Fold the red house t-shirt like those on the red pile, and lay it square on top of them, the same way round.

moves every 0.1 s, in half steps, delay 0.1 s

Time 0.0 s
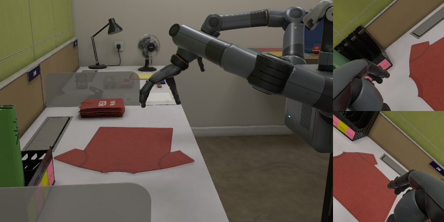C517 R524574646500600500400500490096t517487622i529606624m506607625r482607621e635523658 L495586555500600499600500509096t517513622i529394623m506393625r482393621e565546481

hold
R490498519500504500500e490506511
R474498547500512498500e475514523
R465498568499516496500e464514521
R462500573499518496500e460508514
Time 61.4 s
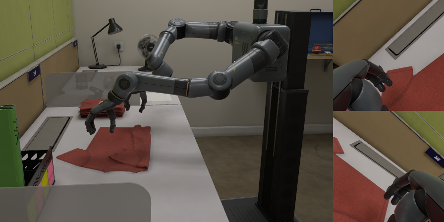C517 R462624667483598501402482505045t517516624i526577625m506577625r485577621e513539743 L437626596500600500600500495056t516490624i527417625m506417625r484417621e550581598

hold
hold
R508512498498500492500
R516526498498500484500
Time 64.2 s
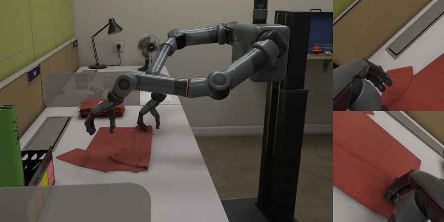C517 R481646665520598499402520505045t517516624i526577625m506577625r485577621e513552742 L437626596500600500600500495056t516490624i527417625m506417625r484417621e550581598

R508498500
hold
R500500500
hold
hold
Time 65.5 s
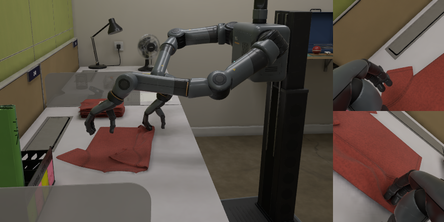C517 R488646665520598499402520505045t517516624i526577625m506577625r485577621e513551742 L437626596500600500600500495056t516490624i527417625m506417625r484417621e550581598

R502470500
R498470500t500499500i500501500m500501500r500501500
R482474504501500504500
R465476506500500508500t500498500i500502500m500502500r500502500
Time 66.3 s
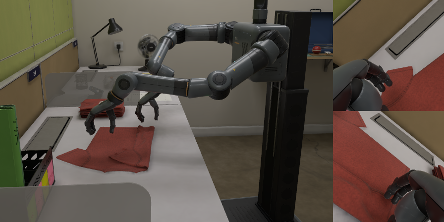C517 R478635667512599499401512505049t517514624i527580625m506580625r484580621e513545745 L437626596500600500600500495056t516490624i527417625m506417625r484417621e550581598

R457480508500500510500t500498500i500502500m500502500r500502500
R457480510500500510500t500498500i500502500m500502500r500502500
R457480510501500512500t500498500i500502500m500502500r500502500
R459480508501500512500
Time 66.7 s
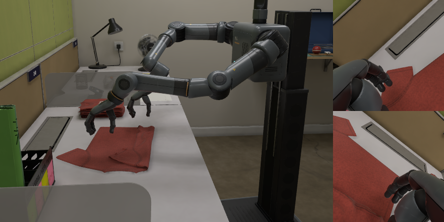C517 R468630669504600500400504505053t517512624i527582625m506582625r484582621e513543745 L437626596500600500600500495056t516490624i527417625m506417625r484417621e550581598

R474488504
hold
hold
hold
B503500499
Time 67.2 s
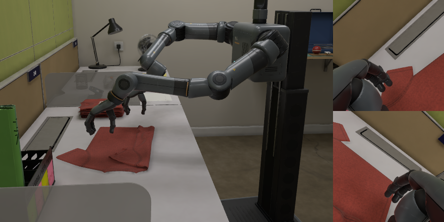C517 R463628670500600500400500505055t517511624i527583625m506583625r484583621e513542746 L437626596500600500600500495056t516490624i527417625m506417625r484417621e550581598

B513500497
B527500495
B540500492
B549500490
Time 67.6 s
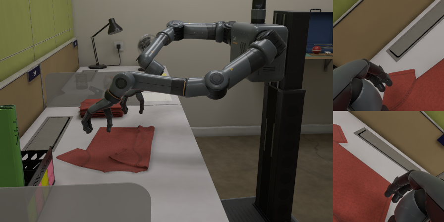C517 R458627670499600500400499506055t517511624i527583625m506583625r484583621e508542745 L432624596499600500600501495056t516490624i527417625m506417625r484417621e544581597

B552499489
B551499489
B545499491
B536500495
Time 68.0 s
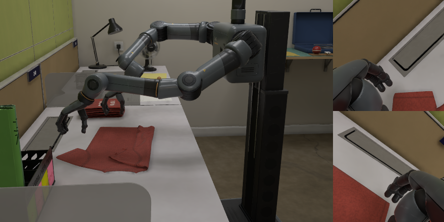C517 R435629671500600500400500509055t517511624i527583625m506583625r484583621e488542745 L405626599500600500600500491056t516490624i527417625m506417625r484417621e519581596

B524500497
hold
R506494501
hold
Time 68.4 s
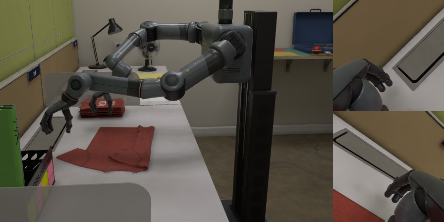C517 R423629671501600500401501510055t517511624i527583625m506583625r484583621e478542745 L393627599501600500600499490056t516490624i527417625m506417625r484417621e507580595

hold
hold
hold
hold
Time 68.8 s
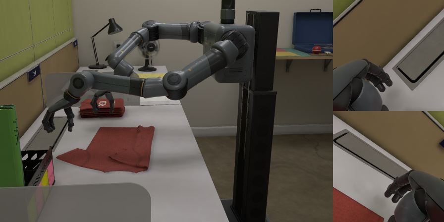C517 R425628672500600500401500510055t517511624i527583625m506583625r484583621e478542745 L394625599500600500600500490056t516490624i527417625m506417625r484417621e507581595

hold
hold
hold
R498512500t500501500r500499500 L500516498t501498500i500501500r500501500
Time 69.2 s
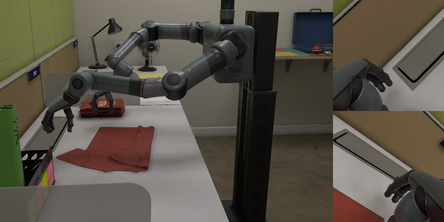C517 R424628672500600500401500510055t517511624i527583625m506583625r484583621e478542745 L394625599500600500600500490056t516490624i527417625m506417625r484417621e507581595

R496524501500498500500i500498500m500498500r500498500 L503528497500498500500t501499500r500502500
R496530501500496500500t500505500m500499500 L506534499500496500500t501495500i500503500m500502500
R498528500t500502500m500498500r500498500 L504532499t500498500r500502500
R499526502500498500500t500504500i500498500 L504532499500498500500t500494500i500503500
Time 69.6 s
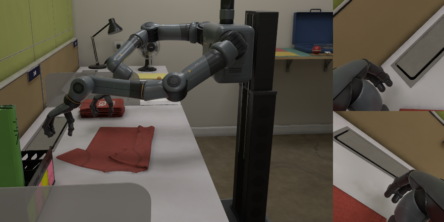C517 R424632672500600500400500509053t517512624i527582625m506582625r484582621e478544744 L395630599500600500600500492054t517488624i527418625m506418625r484418621e508582596

R497526503500496500500t500509499i500494500m500496500r500498500 L504532499500498500500t500499500m500502500r500502500
R496528501t500501500i500499500m500499500 L504534499500498500500t500496500i500503500
R496528501500498500500t500506499i500496499m500497499r500498500 L504532499500496500500t499500500i500501500m500502500r500502500
R499528502t500496500i500501500m500499500 L506532499t500497500i500502500r500502500
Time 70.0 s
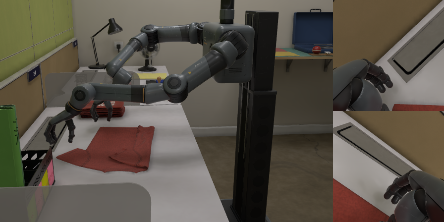C517 R423639672500600500400500507043t517519623i526577625m506579625r484580621e478547743 L396638599500600500600500493047t517484624i526421625m506420625r484420621e509584597

R499526502500498500500 L504530499500498502500t500501500i500500501
R498522500i500501500 L502524500i500500501m500501500
R500520500498498500500 L502520500i500499500
R500518500 L501518498i500500499
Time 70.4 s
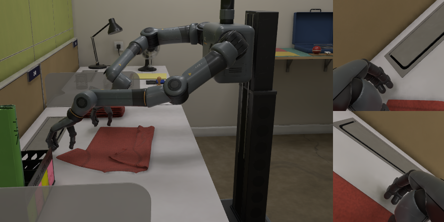C517 R422644672501600500400501505046t517516623i526578625m506578625r485579621e478550742 L396644599500600500600500495046t517484624i526422625m506421625r485422621e509586599

R500516500 L500516500
R500516500 L500516500
R500516500 L500516500
hold
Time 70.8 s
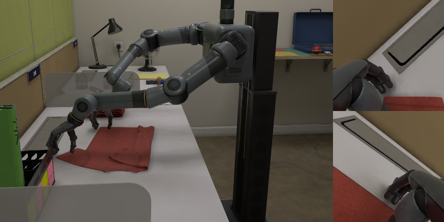C517 R422648672500600500400500505046t517515623i526578624m506578625r485579621e478553741 L396648598500600500600500495046t517484624i526422624m506422625r485422621e509586600

R500502500
L500500500
L500500500
hold
R500502500 L502502500
